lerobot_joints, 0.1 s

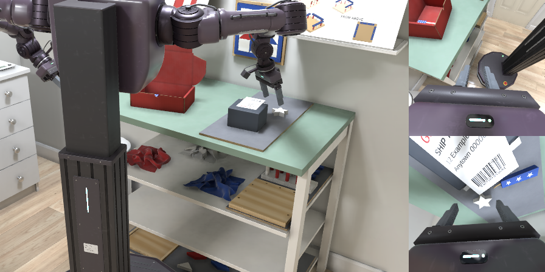R joints 105 68 -122 97 -67 -16 -14, 503 -449 93, 22 -26 -94, 75 66 -1, 87. L joints 72 101 -98 118 -52 38 18, 299 289 110, 0 -75 -67, -100 0 0, 32. Torso joints 751. Base. Camera -1248 -579 730, 88 20 -42, 24 -97 4
{"right_j1.pos": 104.9, "right_j2.pos": 67.9, "right_j3.pos": -121.9, "right_j4.pos": 96.6, "right_j5.pos": -66.9, "right_j6.pos": -16.0, "right_j7.pos": -13.9, "right_grip.pos": 79, "left_j1.pos": 72.2, "left_j2.pos": 101.4, "left_j3.pos": -98.1, "left_j4.pos": 118.2, "left_j5.pos": -51.9, "left_j6.pos": 37.9, "left_j7.pos": 18.4, "left_grip.pos": 29, "t1.pos": 750.7, "forward.pos": 0.0, "left.pos": 0.0, "turn_left.pos": 0.0}

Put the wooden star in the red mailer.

{"right_j1.pos": 100.3, "right_j2.pos": 60.9, "right_j3.pos": -123.4, "right_j4.pos": 85.5, "right_j5.pos": -62.3, "right_j6.pos": -12.8, "right_j7.pos": -10.8, "right_grip.pos": 79, "left_j1.pos": 72.4, "left_j2.pos": 101.9, "left_j3.pos": -97.8, "left_j4.pos": 118.6, "left_j5.pos": -52.2, "left_j6.pos": 38.0, "left_j7.pos": 18.4, "left_grip.pos": 29, "t1.pos": 748.3, "forward.pos": 0.1, "left.pos": 0.0, "turn_left.pos": 0.0}
